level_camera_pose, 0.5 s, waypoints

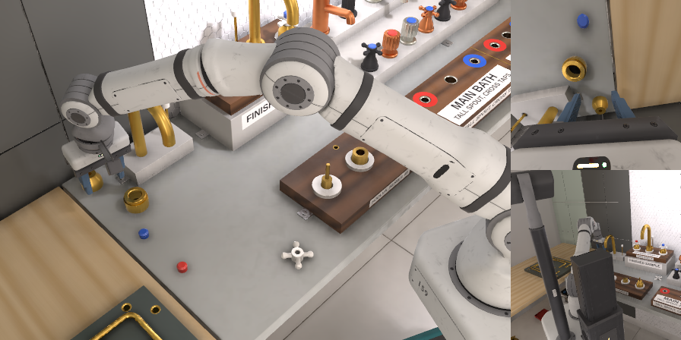R -317 830 797, -11 98 15, -79 0 -61, 57. Base. Camera 894, -2 71 70, 100 3 0
R421707449489598515421500439057 B500500500

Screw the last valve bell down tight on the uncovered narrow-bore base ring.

R411709458485598513436500423057
